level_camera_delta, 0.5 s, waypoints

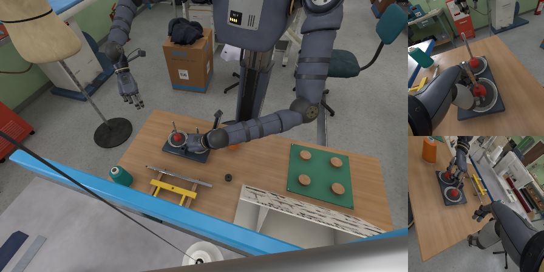R -335 587 642, 0 100 0, 37 0 -93, 42, tips 15 18 124, 24 75 125, 6 75 125, -10 40 66, -22 39 60. L -69 712 486, 6 93 35, 98 1 -20, 25, tips 18 -25 125, 25 -67 126, 5 -64 124, -10 -43 56, -22 -42 51. Base. Camera 758, -5 80 59, 100 6 0

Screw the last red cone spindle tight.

R501499500500500500501t500500500r500500500l501500499 L502499502500501499505t500504500i500497500m500496500r500500500l500500500 B500500500
